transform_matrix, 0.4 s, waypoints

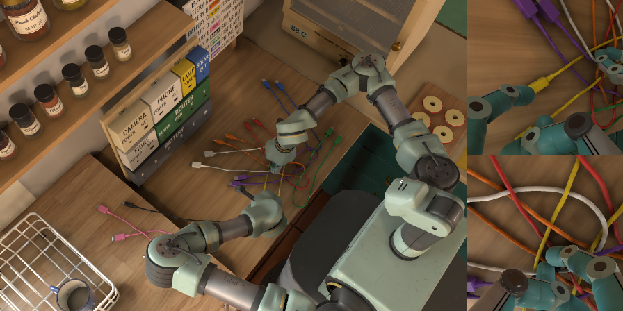R 432 -152 21, 14 2 -99, -97 -18 -14, 16, tips 0 28 100, 8 5 147, -8 5 146. L 370 -26 53, 31 -44 -84, 47 -70 54, 31, tips 0 -28 103, 18 -10 147, -18 -11 147. Base. Camera 148 435 1333, 27 -36 -89, -77 -64 2
right matrix: 0.184 -0.973 0.138 0.432 -0.983 -0.182 0.025 -0.152 0.001 -0.141 -0.990 0.021; gripper: 0.016; thumb: 0.000 0.028 0.100; index: 0.008 0.005 0.147; middle: -0.008 0.005 0.146
left matrix: 0.825 0.474 0.307 0.370 0.565 -0.696 -0.444 -0.026 0.003 0.539 -0.842 0.053; gripper: 0.031; thumb: 0.000 -0.028 0.103; index: 0.018 -0.010 0.147; middle: -0.018 -0.011 0.147
base: 0.000 0.000 0.000

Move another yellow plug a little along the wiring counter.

right matrix: 0.183 -0.973 0.139 0.432 -0.983 -0.182 0.024 -0.152 0.002 -0.141 -0.990 0.019; thumb: 0.000 0.028 0.102; index: 0.009 0.005 0.147; middle: -0.008 0.005 0.147
left matrix: 0.915 0.363 0.177 0.385 0.404 -0.829 -0.386 -0.041 0.006 0.425 -0.905 0.037; gripper: 0.030
